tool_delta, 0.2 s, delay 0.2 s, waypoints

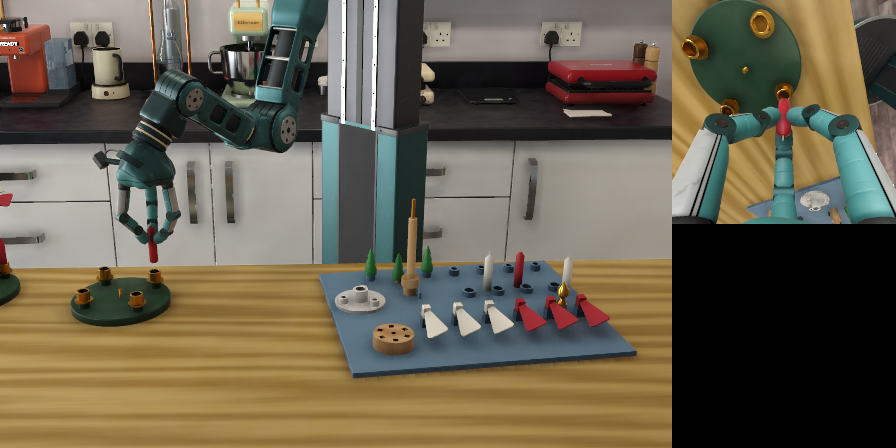R -309 489 1257, 0 100 -1, 80 0 60, 9, tips 0 -13 151, 11 6 151, -11 7 151. Base. Camera 600, 0 35 94, 100 -1 0

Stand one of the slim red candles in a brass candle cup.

R501499521500501499491t500512493i484491489m516491490 B501500500
